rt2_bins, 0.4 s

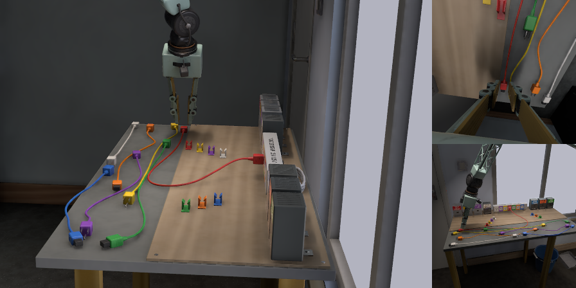R 535 841 863, -1 34 -94, -100 -2 0, 28. Base. Camera 729 -1161 1330, -4 96 -27, 100 5 3

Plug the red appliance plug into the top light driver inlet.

0 128 135 110 128 128 128 214 128 128 128
